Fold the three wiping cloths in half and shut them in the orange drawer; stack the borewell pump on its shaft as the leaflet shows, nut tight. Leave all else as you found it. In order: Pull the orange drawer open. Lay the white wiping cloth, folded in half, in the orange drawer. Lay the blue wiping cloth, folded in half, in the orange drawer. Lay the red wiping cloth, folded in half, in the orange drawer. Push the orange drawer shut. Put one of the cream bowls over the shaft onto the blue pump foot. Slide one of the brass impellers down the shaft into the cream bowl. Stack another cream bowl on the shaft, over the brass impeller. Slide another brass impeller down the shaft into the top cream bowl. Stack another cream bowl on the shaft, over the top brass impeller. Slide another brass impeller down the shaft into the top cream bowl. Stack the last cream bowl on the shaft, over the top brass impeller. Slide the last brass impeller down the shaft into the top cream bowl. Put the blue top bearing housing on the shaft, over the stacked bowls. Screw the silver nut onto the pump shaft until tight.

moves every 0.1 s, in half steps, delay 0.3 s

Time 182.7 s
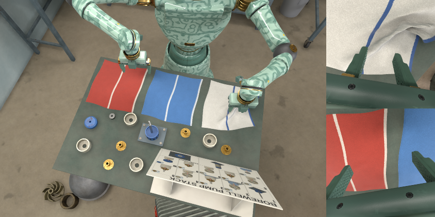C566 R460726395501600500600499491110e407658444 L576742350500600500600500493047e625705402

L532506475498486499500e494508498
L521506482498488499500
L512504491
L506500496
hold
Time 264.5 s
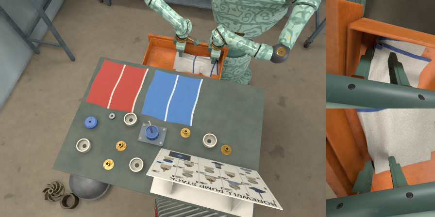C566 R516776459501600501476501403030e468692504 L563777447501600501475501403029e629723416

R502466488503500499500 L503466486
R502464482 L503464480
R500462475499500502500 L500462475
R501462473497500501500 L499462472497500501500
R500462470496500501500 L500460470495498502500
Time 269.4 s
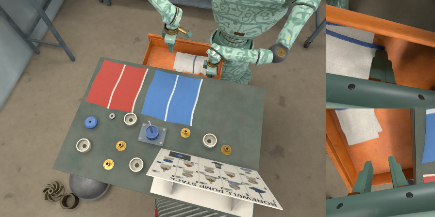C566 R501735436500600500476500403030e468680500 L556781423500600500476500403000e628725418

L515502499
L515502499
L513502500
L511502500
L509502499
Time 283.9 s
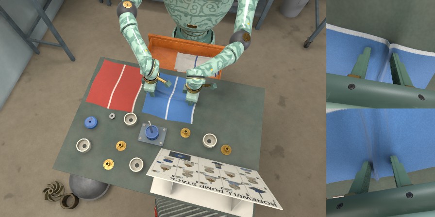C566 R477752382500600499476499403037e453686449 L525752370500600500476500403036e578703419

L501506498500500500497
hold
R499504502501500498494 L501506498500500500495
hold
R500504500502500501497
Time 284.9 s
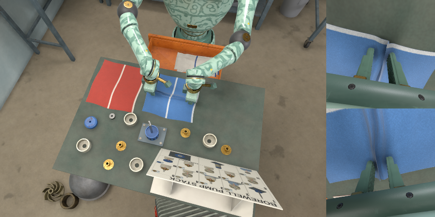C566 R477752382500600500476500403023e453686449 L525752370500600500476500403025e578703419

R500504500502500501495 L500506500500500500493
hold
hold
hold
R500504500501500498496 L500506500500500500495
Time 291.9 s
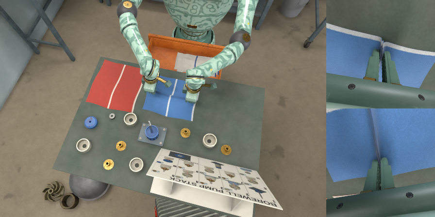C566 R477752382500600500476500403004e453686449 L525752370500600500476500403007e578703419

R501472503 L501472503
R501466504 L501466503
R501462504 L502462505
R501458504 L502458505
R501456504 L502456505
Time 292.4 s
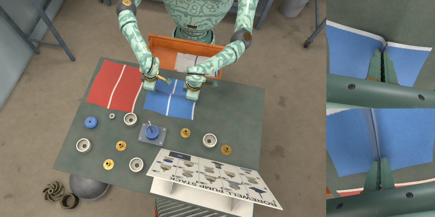C566 R477746382500600500477500403004e452683449 L525747370500600500476500403003e579701418

R500454506 L502454505500500500500
R501456509 L502456507
R502456511 L502456511
R503458516 L505458517
R505460523 L507460524
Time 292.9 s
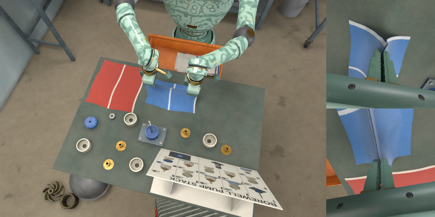C566 R477735383500600500476500403004e452676450 L525735371500600500476500403003e580695417

R505462529 L506460530
R507462534 L509462535
R507466534 L510468533
R506472530 L509474529
R503480520 L505482521
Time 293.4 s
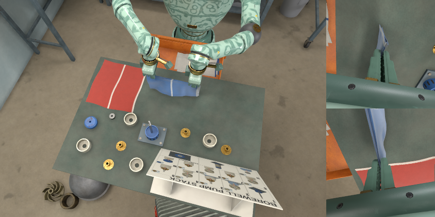C566 R478724388501600500476500403004e448669453 L526724377500600499476499403003e584689416

R502488513 L504488514
R501494509 L504494508
hold
hold
hold
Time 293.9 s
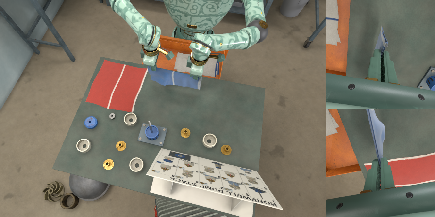C566 R480718394501600500476500403004e444664457 L528719383500600500476500403003e589685416

hold
hold
R500500506 L502498507
R503500516 L505500517
R505500527499500502500 L509502529
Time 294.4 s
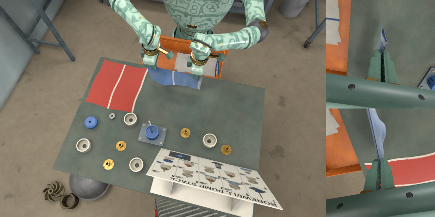C566 R480718394501600500476500403004e443664457 L528719383500600500476500403003e590684415

R508500539 L512502538
R510502550 L512502549e528504499
R510502556 L512502555
R511502559e471506517 L515504558503500499500
R513502560 L516504557
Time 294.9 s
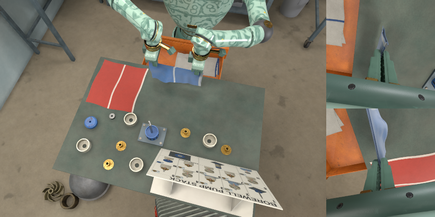C566 R482718401500600499476499403004e440664459 L530719390499600499476499403003e594684415

R511504559 L516504557
R510508555 L515508554
R509516548 L513518547
R506528538 L509528535
R501544526 L505544523
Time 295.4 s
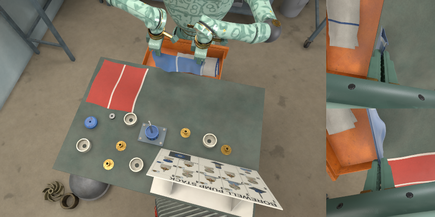C566 R485719416501600499477499403004e432664464 L533720405499600499476499403003e602684416

R499554515 L504554514e502546501
R497562508 L502562507e499556502
R496564505 L499566502
R494562504 L499564504
R496560505 L499560504
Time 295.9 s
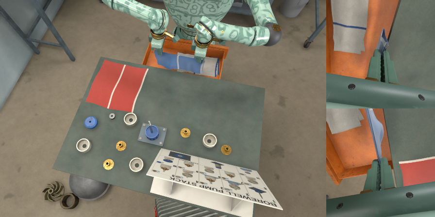C566 R487730423501600500476500403004e428670465 L534731412499600500476500403003e606691416

R498552506 L501552504
R498544506 L502546505
R500538511 L504538508
R501530515 L504530512
R502524520 L506524519e504524506
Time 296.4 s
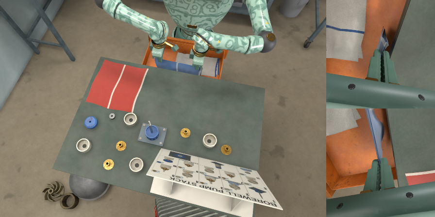C566 R486746424500600500477500403004e427679464 L534747413499600500476500403003e606704418

R503520522 L507520522e504520506
R503518527 L508520524e506514506
R505518527 L508518526e506512506
R505518527 L510518527e506514506
R503518527 L508520524
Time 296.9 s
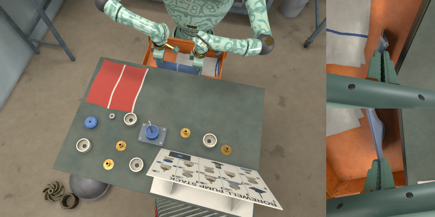C566 R487754429500600500477500403004e426684464 L535754417499600500476500403003e607710419

R503520527 L508520524501500498500
R503520527 L508520524
R504520525 L507520524
R504522525 L507522524
R504522525 L508524524
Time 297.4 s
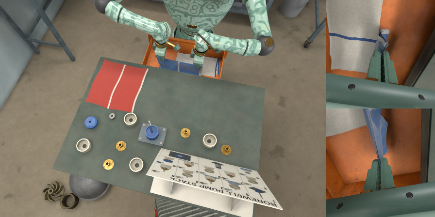C566 R489759436500600500477500403004e425687465 L537759424499600500476500403003e609714421

R502522524 L509522522
R502522524 L507522522
R503522522500502500500 L507524522
R503522522 L508524520
R503524522 L508524520
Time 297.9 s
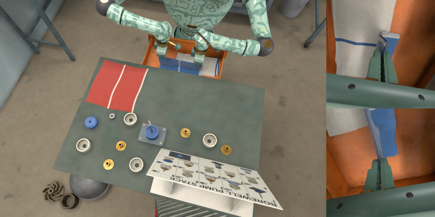C566 R491765442500600500477500403004e425691465 L538765431499600500476500403003e610718423

R503524522 L508524520
R503522522 L507522522
R502518524 L507520522e502520511
R502516524 L507518522e502520511
R503516522 L508516520
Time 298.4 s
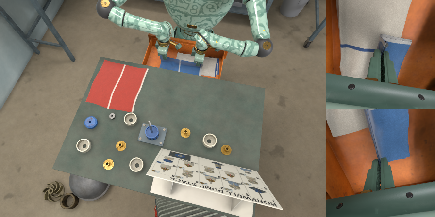C566 R492771448501600500476500403004e425695466 L540771436499600500476500403003e612723425

R505514523 L508516520
R502512524 L507512522
R502510524 L507510522
R503506522 L508508520
R502504518 L507506515
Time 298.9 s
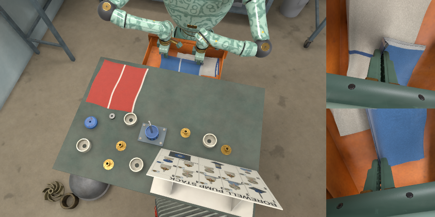C566 R494775453501600500476500403004e425699466 L541776442499600500476500403003e613727428

R500504513 L505502510
R499502510 L504502508
hold
hold
hold
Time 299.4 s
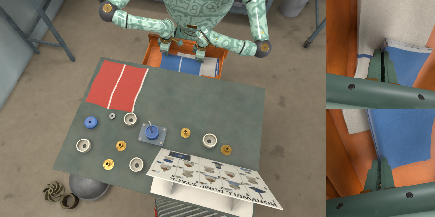C566 R495777458501600500476500403004e426701466 L542777446499600500476500403003e613729429

R497500501501500503505 L502500501499500497510
L502500501499500497505
R499500502500500500500 L502500501
hold
R500500500500500500515 L500498500500500500516
hold
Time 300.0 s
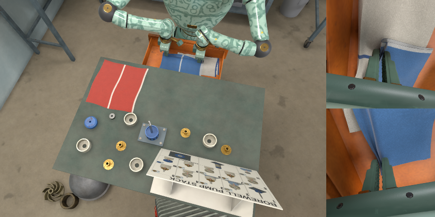C566 R494777458500600500476500403007e426701466 L542777447500600500476500403006e613729429

hold
hold
R499498502500500500508 L499500502500500500507
hold
hold
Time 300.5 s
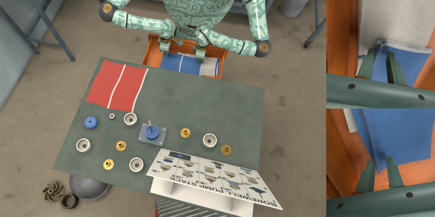C566 R494777458500600500476500403022e426701466 L542777446500600500476500403022e613728429

hold
R502498501 L502496501
R502494501 L502494501
R499488502 L500488500
R499482502 L499482502
R499476502 L501476504
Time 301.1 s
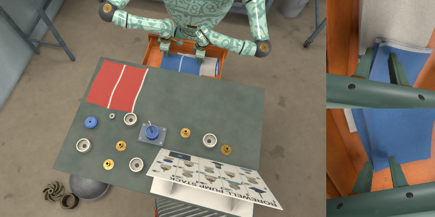C566 R494777458500600500476500403030e426701466 L542777447500600500476500403029e613728429

R499470502 L501470503
R498466499 L498464499
R494462494 L492462493
R488460487 L486460485e484474484
R481458481 L482456479
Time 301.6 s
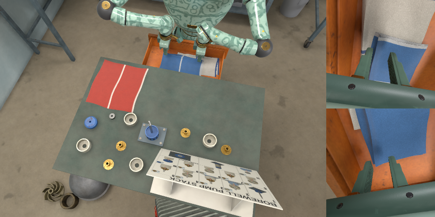C566 R494770458500600500476500403030e425697466 L542771447500600500476500403029e612724426

R478456473499500502500 L477456475
R476456470 L475456470
R473456467 L473454467500500500503
R471456467 L471454467
R472458465500500500505 L472456465500500500503
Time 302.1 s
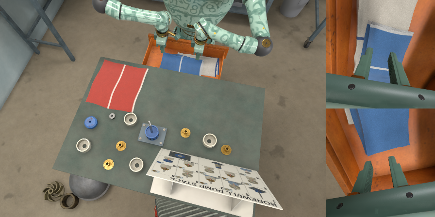C566 R490759453500600500476500403030e422689469 L538760441500600500476500403029e607715421

R472458465 L470458464
R470460464500500500505 L470460464499500502505e475478493
R468462463 L468462463e474480495
R472466465499500502503 L471466467500500500504e474478495
R476470470 L474470472
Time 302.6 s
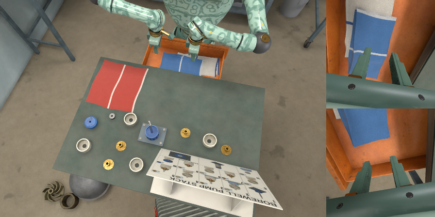C566 R482747443501600500476500403041e418681473 L530748431500600500476501403040e601705417

R482478479 L480476478
R486482485500500500500 L486482485
R492490493 L493490491
hold
hold
